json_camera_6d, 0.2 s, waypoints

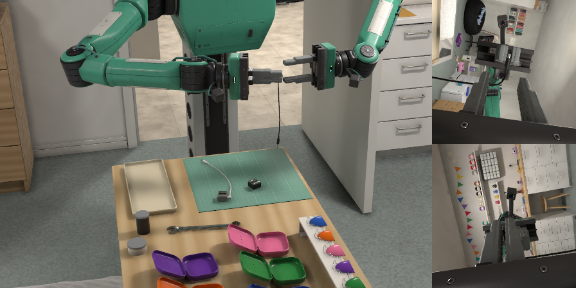R 154 -169 1733, 99 1 -10, 4 90 43, 5. L 184 -185 1767, -96 16 -23, -4 -90 -44, 36. Camera 879, -4 -90 -43
{"right": {"position": [0.154, -0.169, 1.733], "rotation": [-0.096, 0.435, -0.895, 0.037, 0.900, 0.434], "gripper": 0.005}, "left": {"position": [0.184, -0.185, 1.767], "rotation": [0.278, 0.414, -0.867, -0.040, -0.897, -0.441], "gripper": 0.036}}

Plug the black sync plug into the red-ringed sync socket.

{"right": {"position": [0.154, -0.169, 1.733], "rotation": [-0.096, 0.435, -0.895, 0.036, 0.900, 0.434], "gripper": 0.005}, "left": {"position": [0.177, -0.183, 1.764], "rotation": [0.278, 0.409, -0.869, -0.035, -0.900, -0.435], "gripper": 0.018}}
